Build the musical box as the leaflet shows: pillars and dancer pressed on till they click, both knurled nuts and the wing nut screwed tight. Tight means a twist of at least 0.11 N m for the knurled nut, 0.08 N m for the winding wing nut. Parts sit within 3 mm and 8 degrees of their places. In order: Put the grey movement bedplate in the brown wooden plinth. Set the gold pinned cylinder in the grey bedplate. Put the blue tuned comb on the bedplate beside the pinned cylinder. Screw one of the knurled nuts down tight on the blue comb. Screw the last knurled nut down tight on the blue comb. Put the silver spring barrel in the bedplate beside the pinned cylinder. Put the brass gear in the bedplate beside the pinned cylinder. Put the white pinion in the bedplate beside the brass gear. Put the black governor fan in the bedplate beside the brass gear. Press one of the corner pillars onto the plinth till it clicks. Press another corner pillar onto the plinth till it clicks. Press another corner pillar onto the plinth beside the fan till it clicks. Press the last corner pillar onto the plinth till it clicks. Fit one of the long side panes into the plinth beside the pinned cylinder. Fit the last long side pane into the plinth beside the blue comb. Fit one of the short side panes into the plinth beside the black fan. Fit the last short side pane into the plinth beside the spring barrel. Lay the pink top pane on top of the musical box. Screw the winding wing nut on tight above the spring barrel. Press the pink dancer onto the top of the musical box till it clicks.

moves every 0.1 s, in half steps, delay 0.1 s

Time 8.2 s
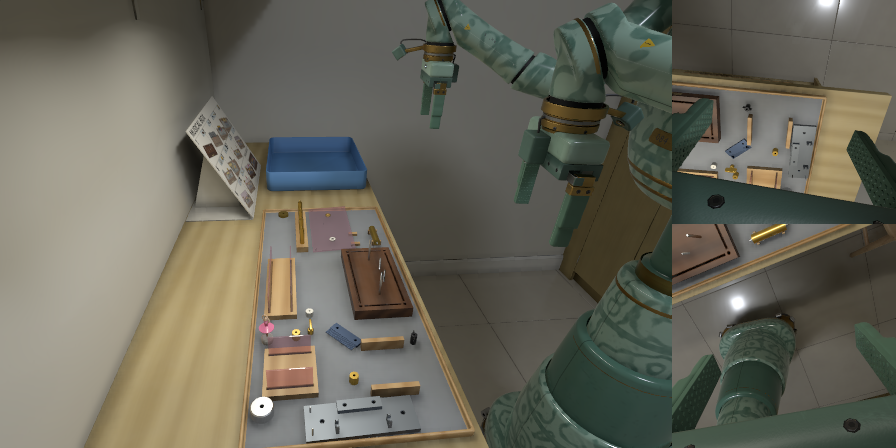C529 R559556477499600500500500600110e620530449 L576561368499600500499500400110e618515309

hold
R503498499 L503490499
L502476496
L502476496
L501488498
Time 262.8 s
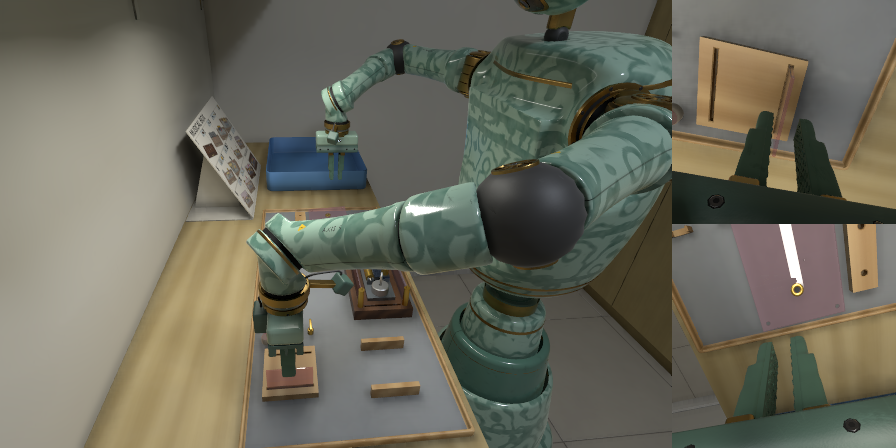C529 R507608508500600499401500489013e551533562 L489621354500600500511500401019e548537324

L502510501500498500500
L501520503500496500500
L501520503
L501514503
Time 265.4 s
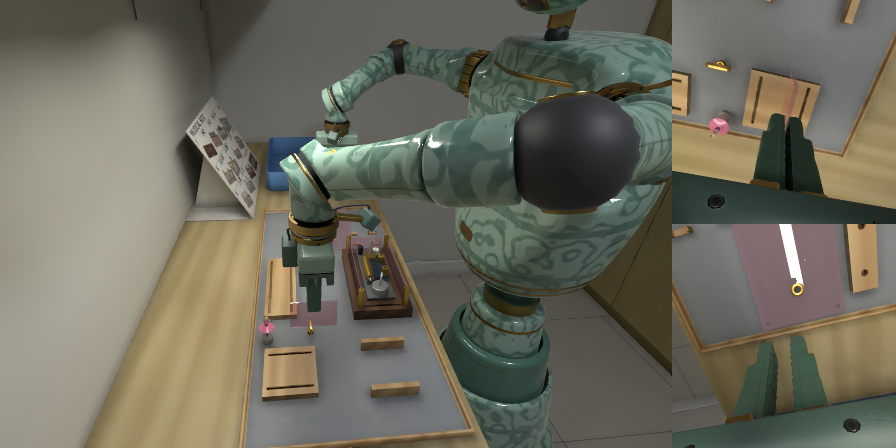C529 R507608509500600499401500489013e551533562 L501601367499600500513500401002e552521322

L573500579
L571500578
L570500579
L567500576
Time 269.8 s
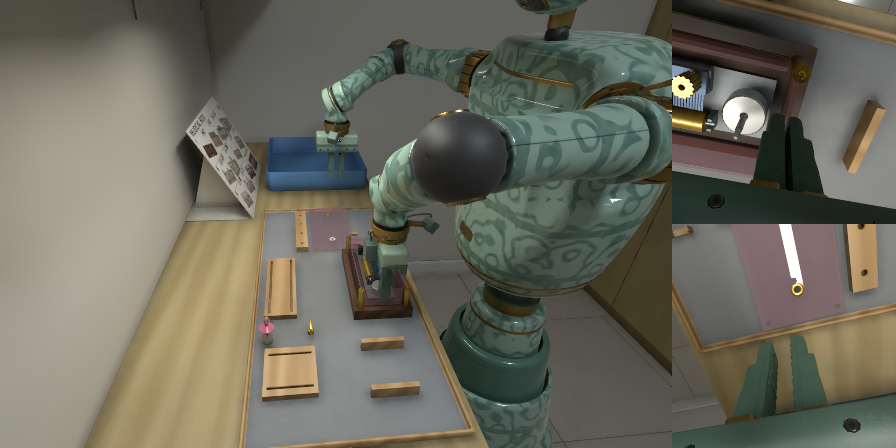C529 R507608508500600499401500489013e551533562 L532623403500600500511500401002e537531342

hold
hold
hold
hold
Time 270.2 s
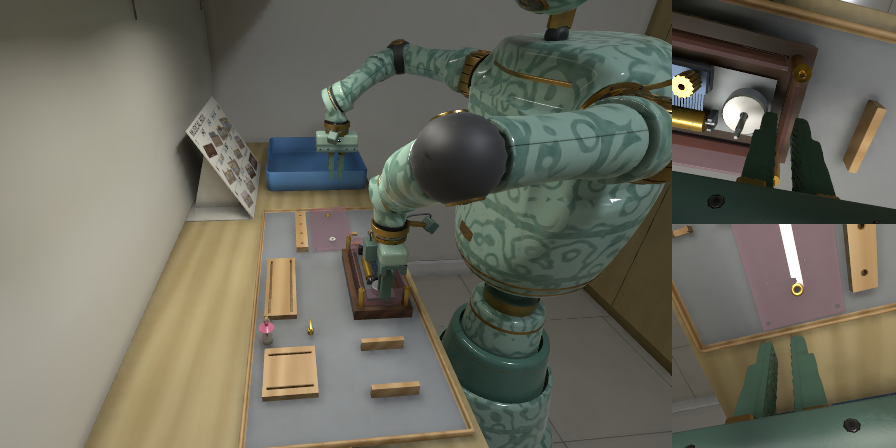C529 R507608509500600499401500489013e551533562 L532624403500600500511500401013e537531342

R496512498498474499540 L502482501
R493524496496446500540 L501462503
R490530497494432499528 L494440513502500501500
R490528497492426498500 L488428528
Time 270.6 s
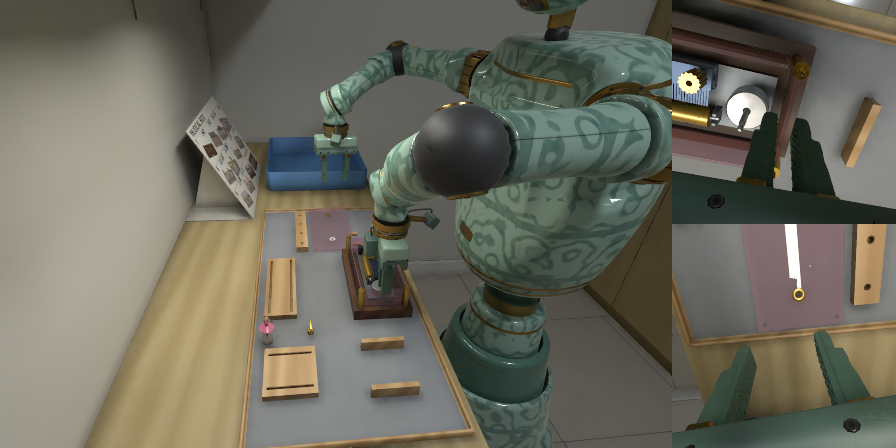C529 R506610508501600498405500470053e550534562 L532620403500600500511500401013e537528342

R492526498491424500500 L478448558504498500500
R493524496491422500500 L466476586506498496540
R493524496490422502500 L462494599508500497540
R493524496489424504500 L461498601510500498540
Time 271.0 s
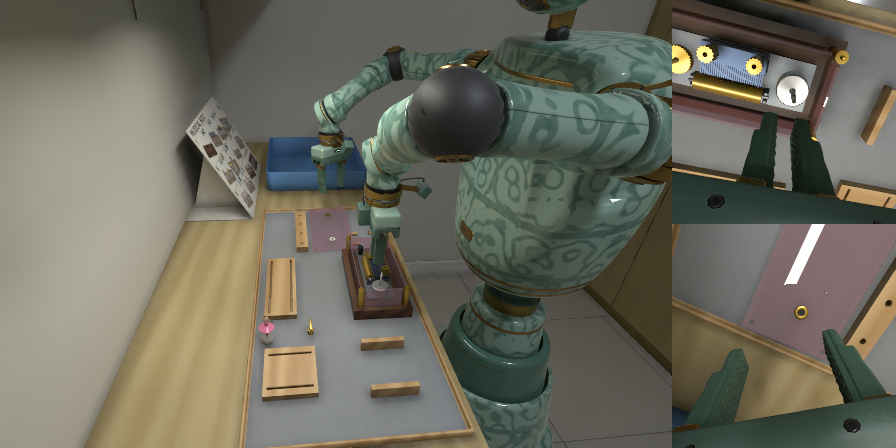C529 R504616507505600493435498424062e549538560 L527609415501600503512503401022e535521350

R493526496489424504500e490510493 L462500599510498498500
R493528496489424504500 L461500601510498498500
R490526497491436504500 L461500601510500498500
R492522498491450504500 L460500603512500499500
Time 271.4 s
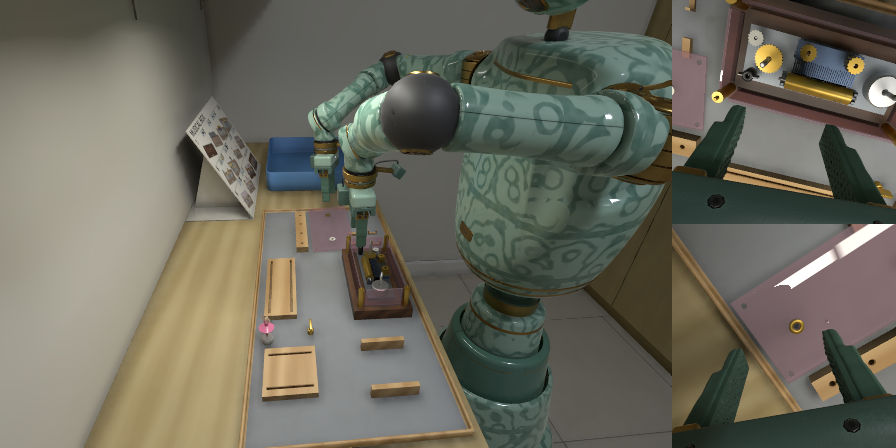C529 R502622507508599489487490401062e546541559 L518609436503600509513508401062e530526366

R496512498495472502500 L461500601512498499500
R500502500497490501500 L461506597510498498500
R500498500 L467530580507500499500
L478558558506500501500
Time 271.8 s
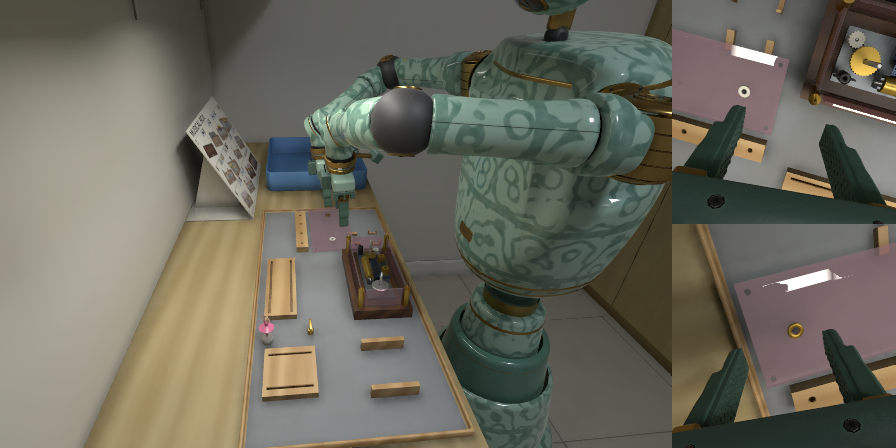C529 R501625506510599487511485402062e546543558 L509609458505599516514515402062e529534384

L488570532
L495570511
L498554499
L501538498
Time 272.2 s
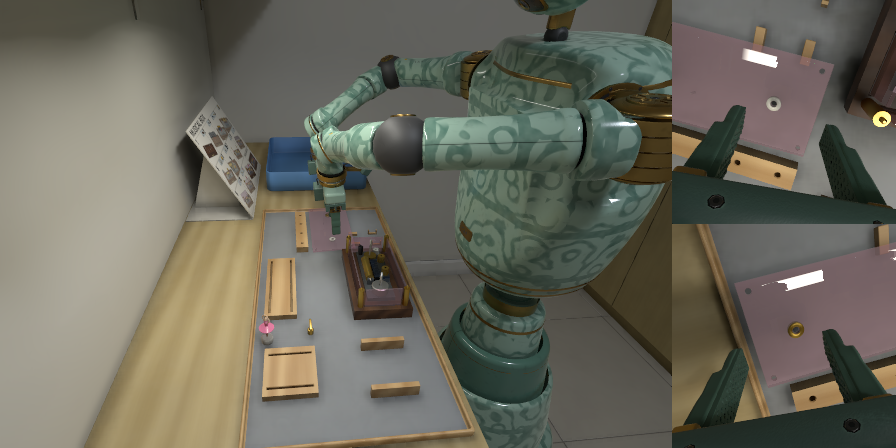C529 R501626506509599486511485402062e546543558 L506622466505598518514517402062e532546394

L501518498
L501506498
hold
hold
